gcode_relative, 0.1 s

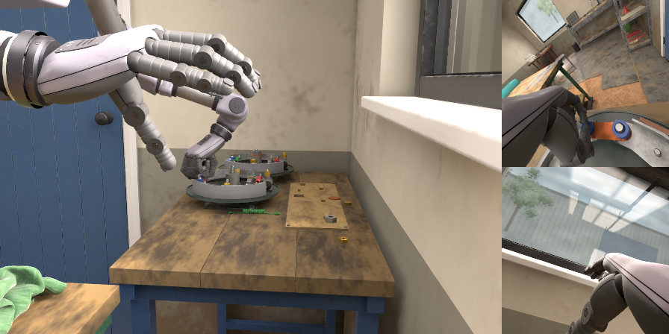R 382 -252 309, 70 26 -66, 71 -17 68, 96, tips 15 -12 123, 26 105 124, 5 106 125, -16 106 122, -40 102 103. L 188 569 63, 0 2 -100, 85 53 1, 1, tips 16 -34 105, 22 -57 106, 5 -44 69, -11 -40 62, -27 -38 56. Base. Camera 473 -675 346, -11 98 -19, 99 11 0

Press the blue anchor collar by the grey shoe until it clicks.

T2 G91 G1 X0.0 Y0.0 Z0.0 A0.0 B0.0 C0.0 S0.0
T2 M100 (thumb) 0.1 1.9 1.1
T2 M100 (index) 0.0 -1.0 1.1
T2 M100 (middle) 0.0 0.0 -1.9
T2 M100 (ring) 0.0 -0.5 -1.9
